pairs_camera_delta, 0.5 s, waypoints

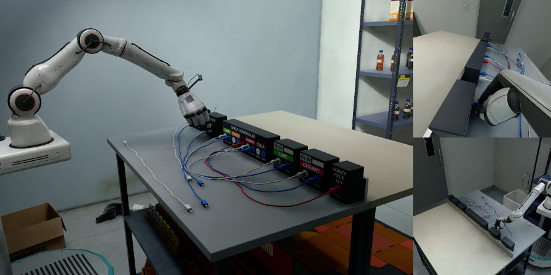R 6 -43 1724, 39 83 40, 30 30 -90, 0, tips 19 53 176, 22 83 179, 9 64 89, -15 61 80, -32 59 72. Base. Camera 492, -4 -96 -28

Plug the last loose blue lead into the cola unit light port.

position x=-12 y=+5 z=-6 rotation rx=-0.2 ry=-3.6 rz=-1.0 grip=+4 thumb thumb_x=+0 thumb_y=-3 thumb_z=+0 index index_x=+0 index_y=+3 index_z=+0 middle middle_x=+0 middle_y=+0 middle_z=+0 ring ring_x=+0 ring_y=+0 ring_z=+0 little little_x=+1 little_y=+0 little_z=+0 | base forward=+0 left=+0 turn_left=+0.0
